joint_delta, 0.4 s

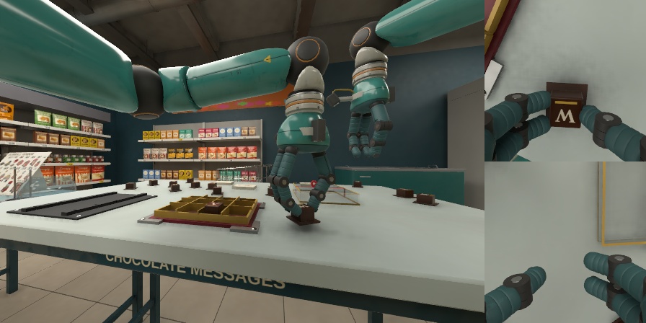R joints 132 48 -83 67 107 -97 41, 605 -105 136, 0 1 -100, 99 14 1, 32, tips 0 -25 145, 12 24 146, -12 24 146. L joints 115 46 -68 103 -85 96 29, 468 30 40, 1 1 -100, 59 -81 -1, 22, tips 0 20 144, 12 -19 146, -12 -19 146. Torso joints 366. Base. Head 20 0. Camera 177 31 111, 94 35 0, 35 -94 0

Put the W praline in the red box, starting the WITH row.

R500500500500500500500501t500500500i500499500m500499500 L517557519510534526631485t500484494i500513495m500513495
